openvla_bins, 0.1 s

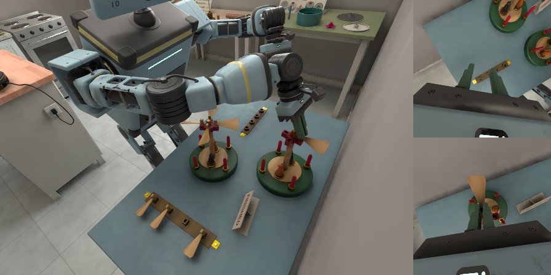R 288 -13 641, 41 82 40, -68 56 -47, 6. L 293 -263 881, 19 92 33, -97 23 -9, 36. Base. Camera 700, -10 -71 -70

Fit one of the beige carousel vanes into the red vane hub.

127 125 126 123 132 125 0 128 128 128 128 128 128 83 128 128 128
